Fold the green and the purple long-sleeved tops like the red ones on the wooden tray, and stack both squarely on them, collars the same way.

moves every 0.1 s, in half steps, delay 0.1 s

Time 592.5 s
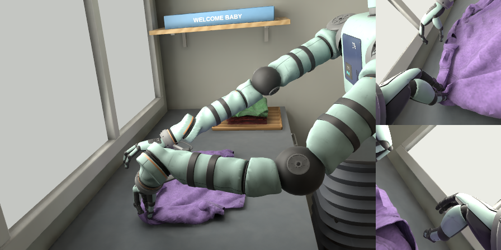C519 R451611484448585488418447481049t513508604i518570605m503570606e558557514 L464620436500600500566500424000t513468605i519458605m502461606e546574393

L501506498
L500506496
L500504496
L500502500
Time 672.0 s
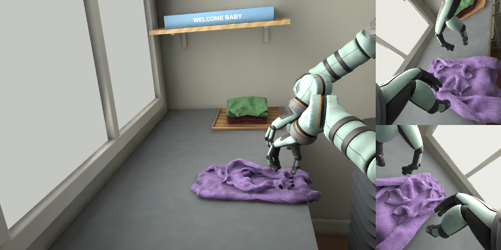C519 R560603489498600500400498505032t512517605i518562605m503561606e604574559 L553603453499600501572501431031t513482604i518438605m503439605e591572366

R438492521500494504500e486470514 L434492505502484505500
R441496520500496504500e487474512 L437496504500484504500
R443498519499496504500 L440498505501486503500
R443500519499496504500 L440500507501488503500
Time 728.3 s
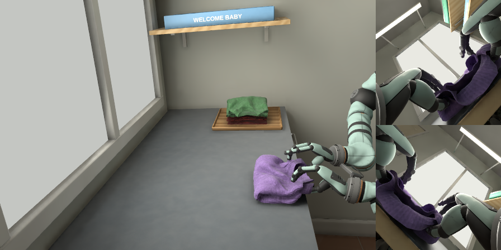C519 R570615481413549501451413501043t513517604i518587605m504557605e650589544 L564615451420547536543588481022t513479604i517447605m503443605e662603381

R500504500499500497500t500503500m499495500 L502502501499500497500t500496500i500505500m500505500
R500504500499500497500m500495500 L499504502499500497500t500496500i500505500m500505500
R500504500500500496500t500503500m500495500 L499504502499500497500t500496500i500506500m500505500
R500502500t500503500m500495500 L502502501499500497500t500496500i500506500m500505500
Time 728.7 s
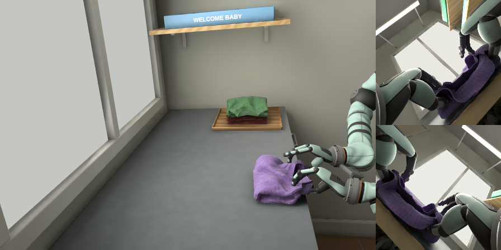C519 R570617481414551501449414501038t513519604i518587605m503552605e650589544 L564617451421549535545587480012t513475604i517452606m503449605e663603382

R500500500501500498500m500495500 L502502501499500497500t500496500i500506499m500505500
R500500500t500503500m500494500 Lt500495500i500507498m500505500
Rt500503500m500494500 L500498500t500495500m500506500
Rt500503500m500494500 Lt500494500m500506500
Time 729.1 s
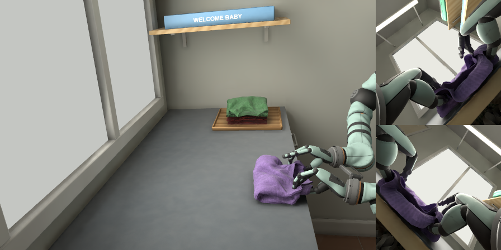C519 R569618481415553501447415501032t513522605i518587605m503546606e650589543 L564618451421551535546586479005t513473605i518458605m503454606e663603383

Rt500504500m500494499 Lt500498499m500507499
Rm500494499 Lt500491498m500503498
Rt500504500 Lt501480493i498511495m501506496
Rt500505500 Lt503470488i498517492m501508495
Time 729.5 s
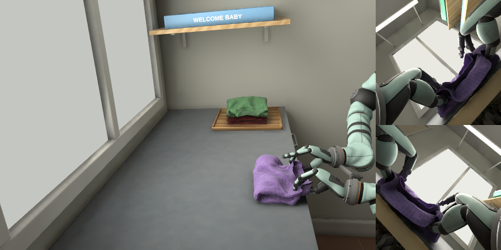C519 R569618481415553501447415501028t513524605i518587605m503541606e650589543 L564618451421551535546586479003t513473605i518458605m503458606e663603383

Rt500506499 Lt504469485i498519490m501510494
Rt500507499 Lt504469486i500520490
Rt499507499
Rt500505498i500498500m501496498
Rt500513496i500498501m501493497
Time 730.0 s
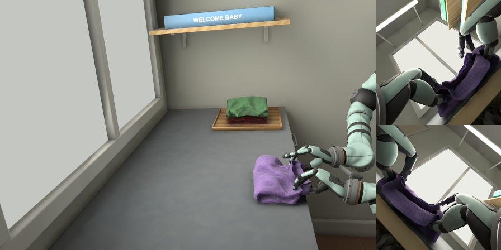C519 R569618481415553501447415501025t513526605i518587605m503541607e650589543 L564618451421551535546586479001t513472605i518457606m504458606e663603383

hold
Ri501486502
Rt500509497i502486503m502493496
Ri502485502
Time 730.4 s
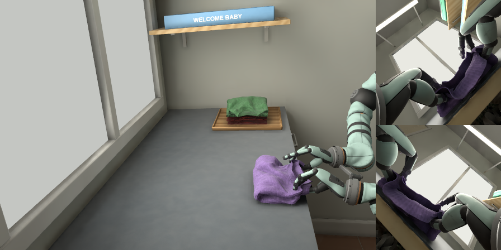C519 R569618481415553501448415501016t514531604i518578607m502541607e650589543 L564618451421551535546586479001t513472605i518457606m504458606e663603383

Ri501486500
Ri500486500
Ri499486499
Ri499486498
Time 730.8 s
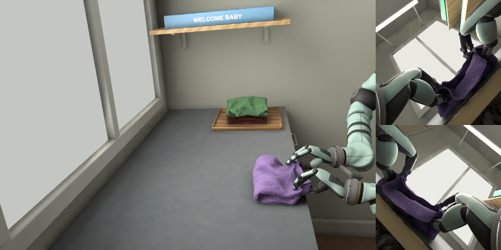C519 R569618481415552501448415501008t515531604i520561608m504542607e650589543 L564618451421551535546586479001t513472605i518457606m504458606e663603383

Ri499486497
Ri499487496
Ri499489496
hold
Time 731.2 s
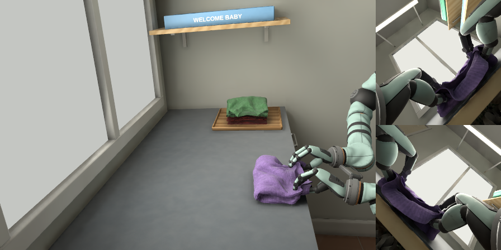C519 R569618481415553501447415501002t515530604i519548605m504542607e650589543 L564618451421551535546586479001t513472605i518457606m504458606e663603383

Ri499491496
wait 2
Ri498492496
hold
Ri499492496
R502494501i499491496 L502494501
R500490500 L500490500e508504512
R499484502 L500482500e510504514
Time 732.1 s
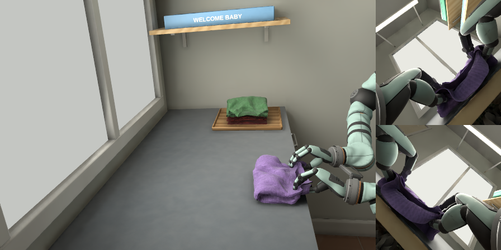C519 R569617481415553501447415501002t515529604i518546604m504541607e650589543 L564617451421551535546586479001t513472605i518457606m504458606e663603383

R499478502499500502500 L499476502e505502510
R497472501500500504500 L497474501e504504512
R496470500500500504500 L495472502e506506517
R496472500i500491496 L493470502501500503500e507506522
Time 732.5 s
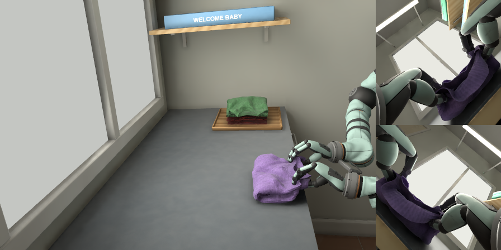C519 R568613481414551502449414501002t515529604i517546604m504541607e649588545 L563613451421551535546586479001t513472605i518457606m504458606e665604386

R495472502499500502500 L495470502e507504522
R495470502 L495472502e506504524
R495470502501500503500 L493470502e504504523
R493472502 L493470502e496502516
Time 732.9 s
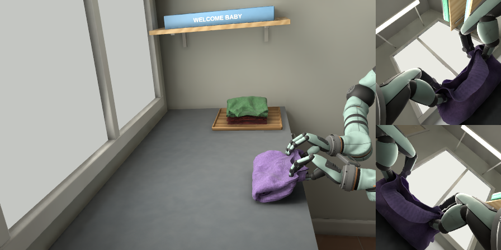C519 R567607481414550501450414501002t515529604i518546604m504541607e648586546 L561607452421550535546587480001t513472605i518457606m504458606e667605391

R491472501 L492470503e487500501
R490472503 L490470503
R490472503 L490472503
R489472502 L489472502
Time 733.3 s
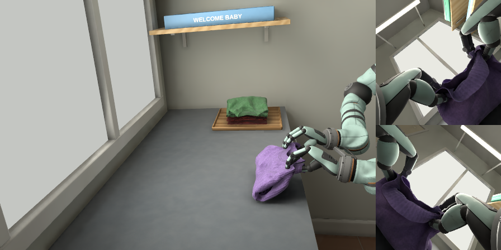C519 R564601482413550502450413500002t515529604i518546604m504541607e646584547 L559601452421550535546587480001t513472605i518457606m504458606e664605390

R489474502 L489474502
R488474504e485484505 L489474502
R488474504 L488472504
R488476504 L488476504
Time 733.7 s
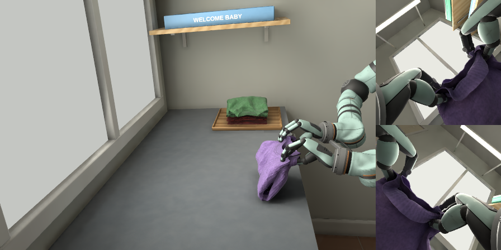C519 R561596483413550502450413500002t515529604i518546604m504541607e643582548 L556596453421550535546587480001t513472605i518457606m504458606e657603385

R489480502 L489480502
R493484502 L493484502
R497488501 L497488501
L500494500
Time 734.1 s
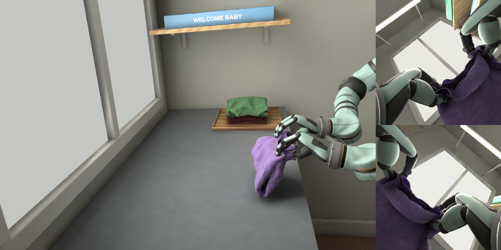C519 R559593483413550502450413500002t515529604i518546604m504541607e642580549 L553593453421550535545587480001t513472605i518457606m504458606e652601383

hold
hold
hold
hold
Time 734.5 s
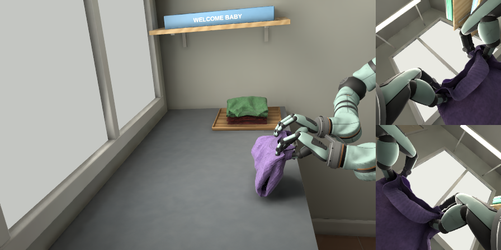C519 R559592483413550502450413500002t515529604i518546604m504541607e641579549 L553593453421550535545587480001t513472605i518457606m504458606e651601383

hold
hold
hold
hold
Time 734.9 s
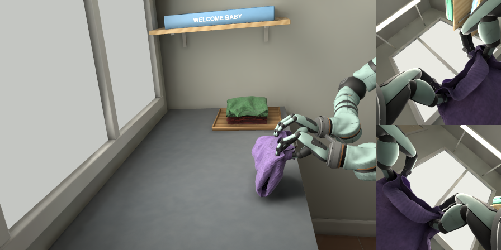C519 R559593483413550502450413500002t515529604i518546604m504541607e641579549 L553593453421550535546587480001t513472605i518457606m504458606e652601383

hold
hold
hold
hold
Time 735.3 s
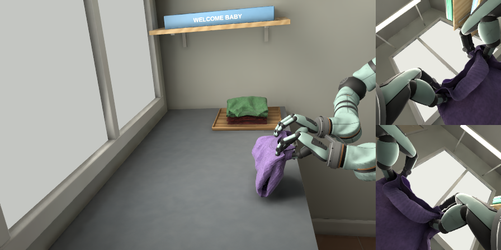C519 R559593483413550502450413500002t515529604i518546604m504541607e641579549 L553593453421550535546587480001t513472605i518457606m504458606e652601383

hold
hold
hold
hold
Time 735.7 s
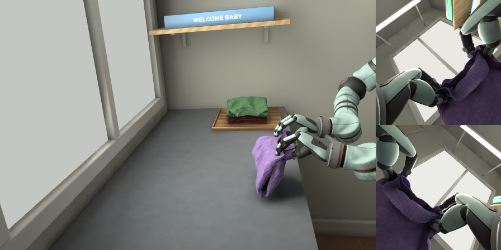C519 R559593483413550502450413500002t515529604i518546604m504541607e641579549 L553593453421550535546587480001t513472605i518457606m504458606e652601383

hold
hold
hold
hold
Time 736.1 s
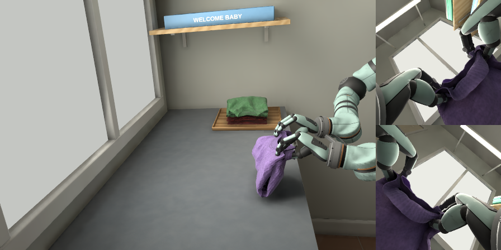C519 R559593483413550502450413500002t515529604i518546604m504541607e641579549 L553593453421550535546587480001t513472605i518457606m504458606e652601383

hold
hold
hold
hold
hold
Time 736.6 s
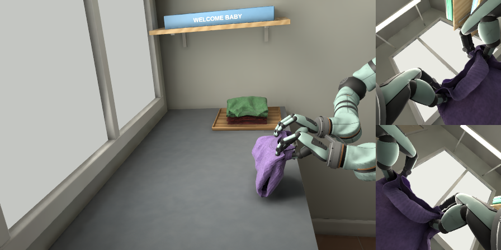C519 R559593483413550502450413500002t515529604i518546604m504541607e641579549 L553593453421550535546587480001t513472605i518457606m504458606e652601383

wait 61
R502494501 L502494501
R499492502 L499492502
R499488502498502499500 L497486503500502500500
R499482504498504499500 L495482502498504499500
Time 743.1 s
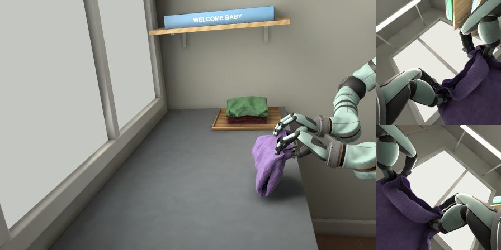C519 R558592483413550502450413501002t515529604i518546604m504541607e641579549 L552592454421550536546587480001t513472605i518457606m504458606e651601383

R499478504500506500500 L494478504498504499500
R499474504501506498500 L491474507500506500500
R498470506501508498500 L490470509501508498500
R498468510500510500500e491494496 L489470511499510497500
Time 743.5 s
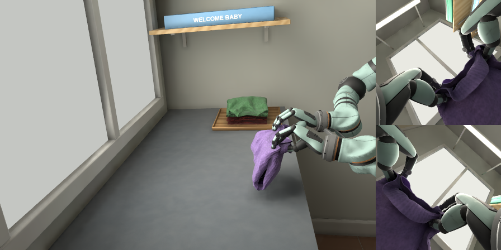C519 R557587484414551505449414503002t515529604i518546604m504541607e641579548 L550587455423551539545586477001t513472605i518457606m504458606e645598380

R501472509498510499500 L489470511498510499500
R501474509499510497500 L489472513498512499500
R503474510501512498500 L491474514499512497500
R505476510501514498500 L492476516499512497500
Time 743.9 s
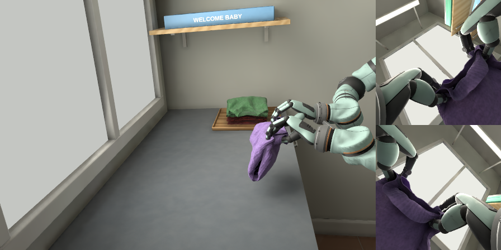C519 R557582486416553512448415507002t515529604i518546604m504541607e640579547 L547582458427552544544585473001t513472605i518457606m504458605e636592375

R507480511499514497500 L493478519499514497500
R508482514498516499500 L493480519499516497500
R510482514501516498500 L492482521496518499500
R511482515499516497500 L493482523496518499500
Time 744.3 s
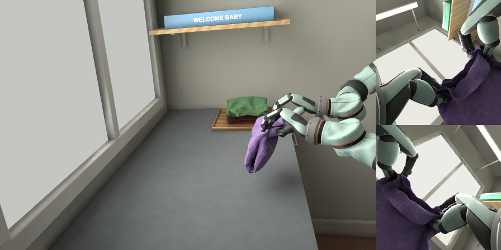C519 R558578489419554521448416514002t515529604i518546604m504541607e641581544 L545578462433554551543584467001t513472605i518457606m504458605e628585372

R511482517499518497500 L494482526499518497500
R513484516499520497500 L496482526499518497500
R513486516500520500500e502508479 L496484526498518499500
R513486518500520500500 L498486529498520499500
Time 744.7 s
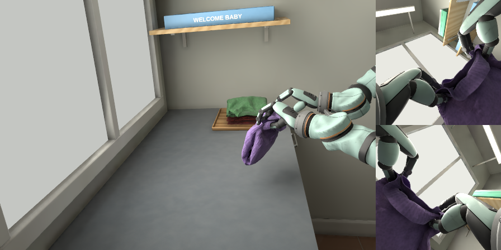C519 R560575493424556531448417522002t514529604i518546604m504541607e642584540 L544575468442556559539583460001t513472605i518457606m504458605e620577371

R513488518498518499500 L498488529498520499500
R515490516498518499500 L498488527498518499500
R513488516500518500500i499491496 L500488528498518499500
R513490518502518501500 L502488529500518500500
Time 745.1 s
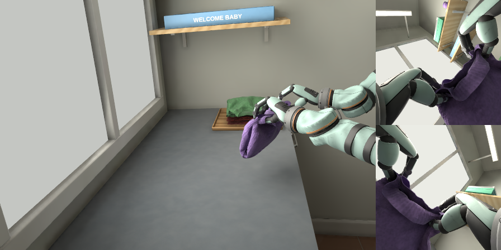C519 R563573497429557541451418529002t514529604i518545604m504541607e643586535 L543573474451557566533582454001t514472605i518457606m504458605e613570373

R513490516502518501500 L502490529500518500500
R513490516500518500500 L502490529500518500500
R515492516499518502500 L503490531500516500500
R515492516499518502500 L503492531500516500500
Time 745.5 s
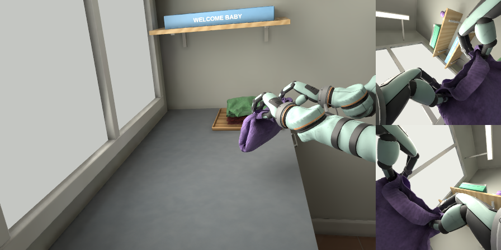C519 R566572501436557551455418535002t514528604i518545604m504541607e644588530 L543572480461557572527582450001t514472605i518457606m504458605e608565377

R515492516500518500500 L503492531500518500500
R517494517500518500500 L503492531498518499500
R515494516500516500500 L506494530498516499500
R512494513500514500500i499492496e498498493 L505494526500512500500
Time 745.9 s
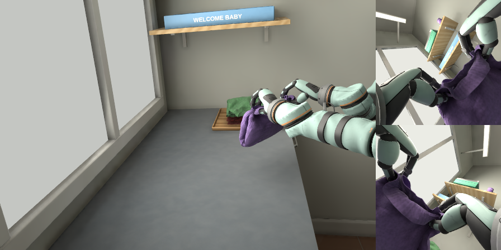C519 R569571505443557559460418542002t514528604i518545604m504541607e646590526 L544571488471557577520582446001t514472605i518457606m504458605e603561382

R511496511500510500500e498498495 L505494521500510500500
R509496510502508501500 L504496517500508500500
R508496507502506501500 L504496512500506500500
R505496504499504502500 L503496508499504502500
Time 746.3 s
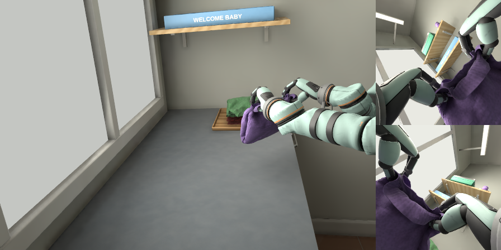C519 R571571507447557563463418544002t513528604i518544603m504541607e646590525 L544571492476557579517582445001t514471605i518457606m504458605e601559387

hold
hold
hold
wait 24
B504499495
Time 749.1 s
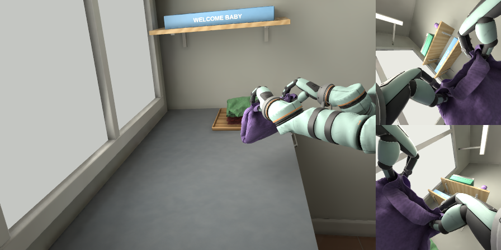C519 R571571507448557564464418544002t513528604i518544603m504541607e647591524 L544571493477557579515582445001t514471605i518457606m504458605e601558388

B512497485
B521495473
B529493462
B538491451
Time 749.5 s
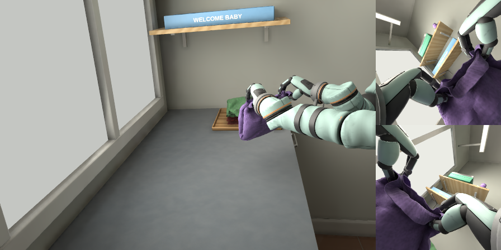C519 R568570517452557567467418546002t513528604i518544603m504541607e645590528 L541570504482557580512582444001t514471605i518457606m504459605e593558395

B545489442
Ri500492496 B550487435
B553485430
B556484426
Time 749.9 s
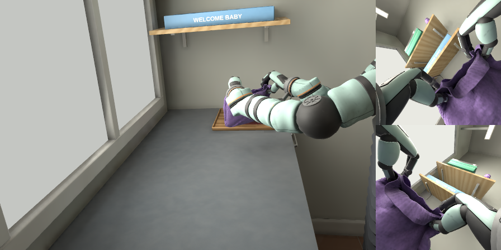C519 R561571549465557574476418552002t513528604i518544603m504541607e640590545 L532571542497557582501582443001t514471605i518457606m504459605e565558422

B557484424
Ri498492496 B556484425
B554485429
R507496498500500500500 B551486434
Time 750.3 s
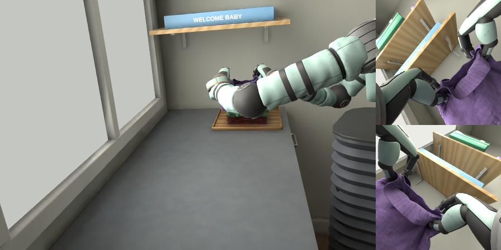C519 R563571591483557580489418556002t513528604i518544603m504541607e638591568 L533571590516557580488582444001t515471605i518457606m504459605e537558465

B546488440
R505494498 B539490448
B532492458
B523494470
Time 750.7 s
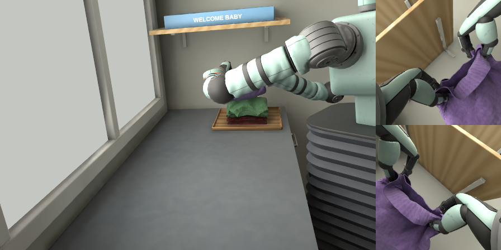C519 R570571622497557582498418557002t513528604i518543603m504541607e641591586 L541571626530557576479582447001t515471605i518457606m504459605e522558504

B514497482
B505499493
L503494493
hold
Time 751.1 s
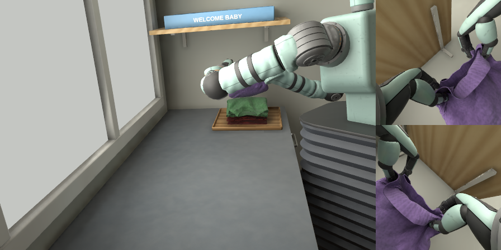C519 R574571629501557582501418557002t512528604i518543603m504541607e643591593 L544571635533557575476582448001t515471605i518457606m504459605e519558518

hold
hold
hold
hold
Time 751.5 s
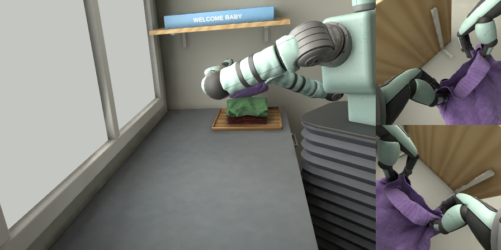C519 R574571629501557582501418557002t512528604i518543603m504541607e642591593 L544571634533557575476582448001t515471605i518457606m504459605e519559518

hold
hold
hold
hold
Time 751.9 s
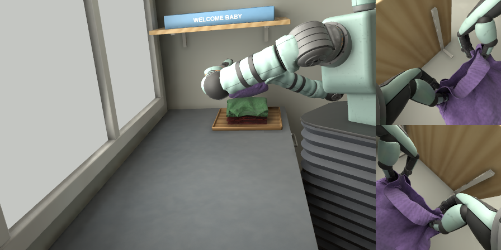C519 R574571629501557582501418557002t512528604i518543603m504541607e642591593 L544571634533557575476582448001t515471605i518457606m504459605e519559518

hold
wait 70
R502496501 L502496501
R503496503 L503496503
R502498505 L502496505
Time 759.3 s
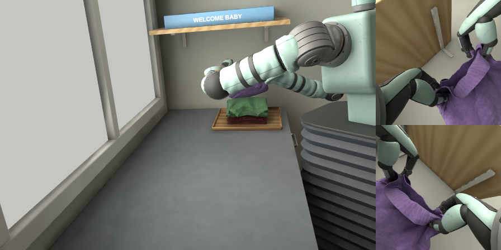C519 R573571629501557582501418557002t512528604i518543603m504541607e642590593 L544571635533557575476582448001t515471605i518457606m504459605e519558518

R502498507 L503498508
R502498511 L502498511
R503498516 L501498513500502500500
R502500518 L503500516
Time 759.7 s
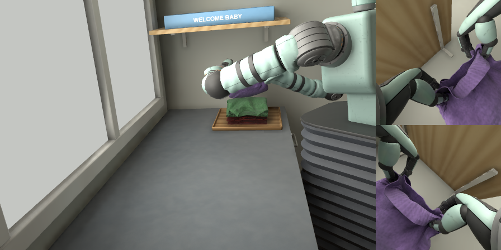C519 R573571631501557582501418557002t512528604i518543603m504541607e643590594 L544571637533557575476582448001t515471605i518457606m504459605e520558520

R502502518 L504502519
R504502517 L503502516
R504502517500500500500 L503502514498500499500
R505506515 L505506515
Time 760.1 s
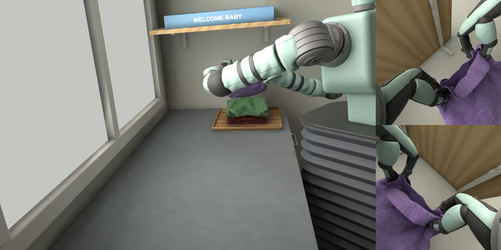C519 R573572635501557582501418557002t512528604i518543603m504541607e644590596 L544572641534557575476582448001t515471605i518457606m504459605e523558525

R506510513 L505510515
R504514512 L506512513
R505516510 L505514508
R503516503 L503516503
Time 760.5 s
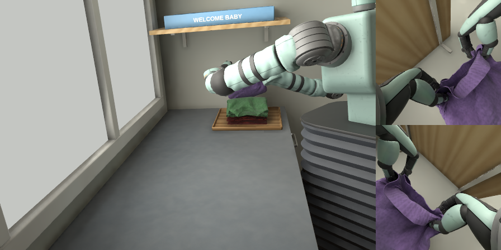C519 R574575638501557582501418557002t512528604i518543603m504541607e645590597 L544575644535557574476582448001t515471605i518457606m504459605e526559529

R501514496 L501514496
R501512487 L501512487
R498510482 L498510482
R499508480 L497508480
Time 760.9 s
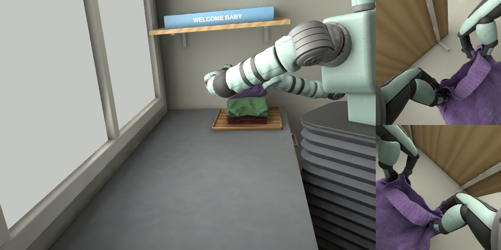C519 R574579638501557582501418557002t512528604i518543603m504541607e646591596 L544579644534558574476582448001t515471605i518457606m504459605e527561529

R499506480 L497506480
R497506480498500499500e494500493 L500506478499500502500
R497504480 L500504478
R499504480497500501500 L499504480497502501500
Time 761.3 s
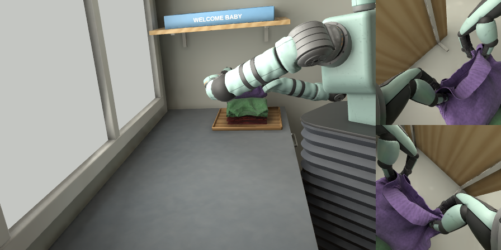C519 R573581634501558582501418558002t512528604i518543603m504541607e645592593 L543581640534558574476582447001t515471605i518457606m504459605e525563524

R499506480 L497504480
R497506480497500501500 L499504480
R499506480 L499506480
R499506480 L499508480497500501500
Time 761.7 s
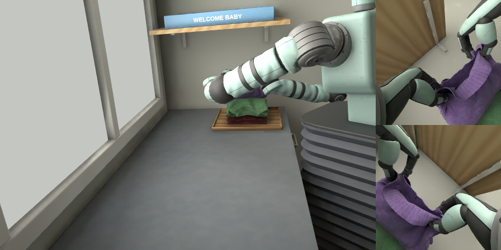C519 R572583630501559581501419559002t512528604i517543603m504541607e644593590 L543583636534559573475581447001t515471605i518457606m504459605e523563521

R499508480 L499508480
R498508482498500499500 L498508482
R498508482i500492496 L500508483
R500510483 L500508483499500502500
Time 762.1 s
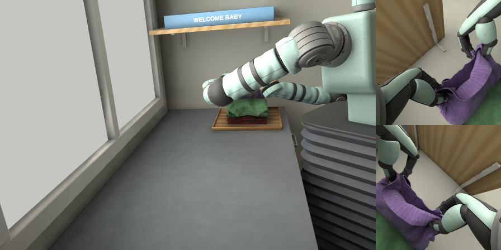C519 R571585626501560580501420560002t513528604i517543603m504541607e644594587 L542585631534560573475580446001t515471605i518457606m504459605e522565517

R499510485497500501500 L498510482497500501500
R499510485 L500510483
R499510485 L499510485
R501510487i498493496 L501510487499500502500
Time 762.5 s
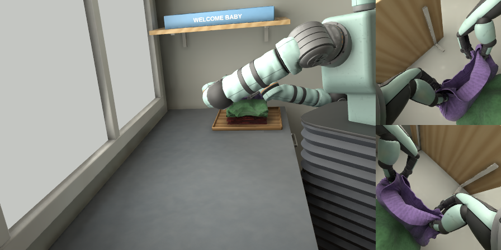C519 R571588622501561579501421561002t513527604i519543603m504541607e643595584 L541588628534561572475579445001t515471605i518457606m504459605e521566513

R500508489498500499500 L502508490
R501506492 L501506492
R503504493i498493496 L501504492
R502502494e498498506
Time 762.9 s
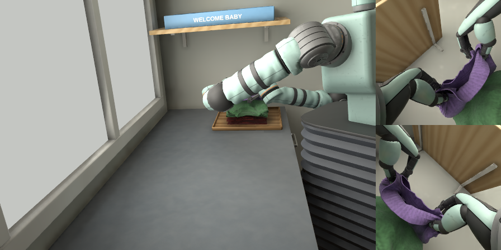C519 R570591620502562579501421562002t513527604i519543602m504541607e643595582 L541591626533561572474579445001t515471605i518457606m504459605e521567511

Re496496511 L503498497
R503498499i500492495 L503498499
Ri500492495
hold
